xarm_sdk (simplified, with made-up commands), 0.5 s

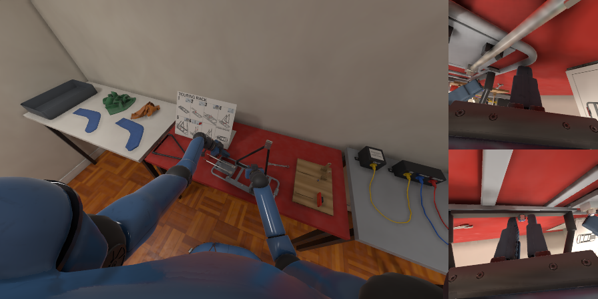R 593 -67 35, 73 13 -67, -16 99 1, 16. L 669 88 28, 13 -69 -71, 98 18 1, 0. Base. Camera 102 12 805, 61 10 -78, 17 -99 0
right.set_servo_cartesian([592.8, -67.4, 34.7, 179.4, 47.7, -170.9])
right.set_gripper_position(143)
left.set_servo_cartesian([669.2, 88.4, 28.3, 179.3, 44.5, 100.1])
left.set_gripper_position(0)
base.move(0.0, 0.0, 0.0)

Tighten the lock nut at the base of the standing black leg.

right.set_servo_cartesian([594.5, -67.1, 34.0, 179.9, 47.9, -163.3])
right.set_gripper_position(0)
left.set_servo_cartesian([668.3, 88.9, 22.0, 179.7, 44.0, 100.4])
left.set_gripper_position(2)
base.move(-0.1, 0.1, 0.0)
